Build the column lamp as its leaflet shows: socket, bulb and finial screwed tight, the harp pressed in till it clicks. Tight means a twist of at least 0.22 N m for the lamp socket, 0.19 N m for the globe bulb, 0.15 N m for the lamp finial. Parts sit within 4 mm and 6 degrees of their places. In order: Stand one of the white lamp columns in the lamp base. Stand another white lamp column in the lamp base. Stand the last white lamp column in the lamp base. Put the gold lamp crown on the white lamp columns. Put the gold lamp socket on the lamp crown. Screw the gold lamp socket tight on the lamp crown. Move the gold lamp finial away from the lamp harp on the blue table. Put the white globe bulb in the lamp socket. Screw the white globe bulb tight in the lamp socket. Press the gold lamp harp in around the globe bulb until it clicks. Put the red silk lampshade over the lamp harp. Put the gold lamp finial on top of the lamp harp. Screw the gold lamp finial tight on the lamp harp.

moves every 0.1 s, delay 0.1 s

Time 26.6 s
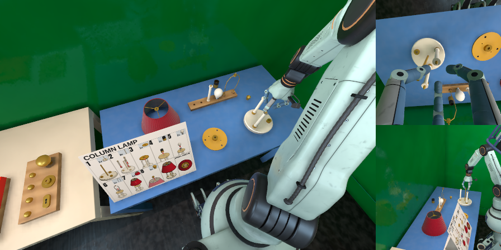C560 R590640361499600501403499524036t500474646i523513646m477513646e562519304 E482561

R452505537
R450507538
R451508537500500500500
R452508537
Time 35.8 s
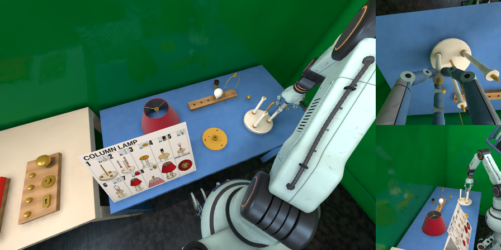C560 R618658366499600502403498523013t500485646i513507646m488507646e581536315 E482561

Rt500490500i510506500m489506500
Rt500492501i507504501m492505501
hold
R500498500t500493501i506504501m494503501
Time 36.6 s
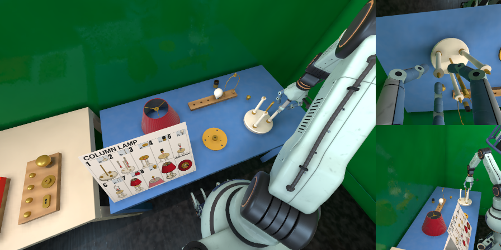C560 R618649366499600502403498523045t500469647i527515647m474515647e578530311 E482561

R465469489499502500500
R448489484499502500500
R440502482499503500500
R439508482499504501500
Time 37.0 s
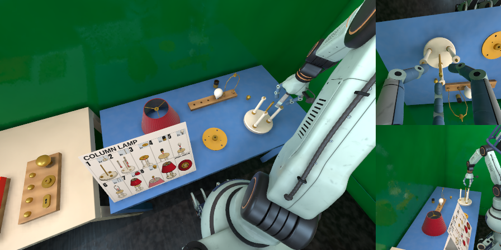C560 R601639361500600502403499526046t500469647i527516647m473516647e565519302 E482561

R442516482499503501500
R443524483500503501500
R447532484500504501500
R450536485499504501500
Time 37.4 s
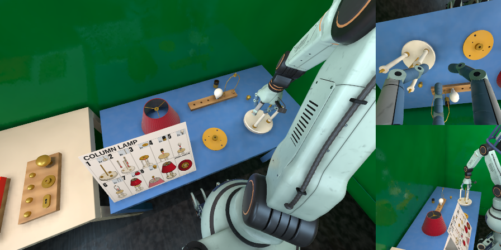C560 R576647352499600501405499531046t500469647i527516647m473516647e556518302 E482561

R452539485499503500500
R452540485500503500500
R453540485
R453540485500502501500
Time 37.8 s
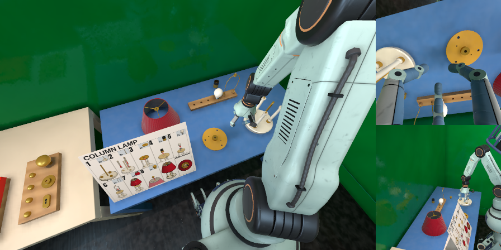C560 R555664345500600500407500536046t500469647i527516647m473516647e548524311 E482561

R457537486500502501500
R463533488500502501500
R475527492
R486520496
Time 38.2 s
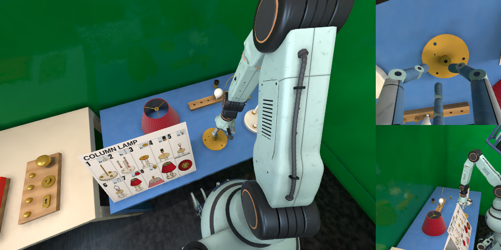C560 R538680339500600500408500538046t500469647i527516647m473516647e538534321 E482561

R493511499
hold
hold
hold
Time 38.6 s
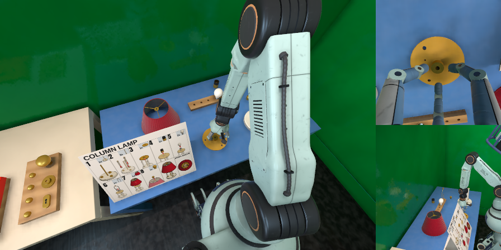C560 R535684338499600500408499538046t500469647i527516647m473516647e537536323 E482561

R500500501
hold
hold
R501508499
R502516499
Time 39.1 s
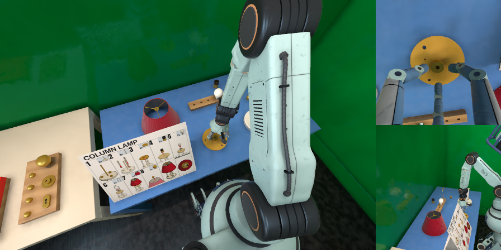C560 R535684339499600500408499538046t500469647i527516647m473516647e537538324 E482561

R501518500
R501515500500500500500
R501509500
hold
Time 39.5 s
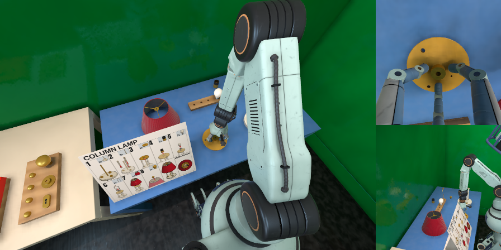C560 R536691338500600499408500538046t500469647i527516647m473516647e536543328 E482561

hold
hold
R500500500500500500500t500512500i489494500m510494500
hold
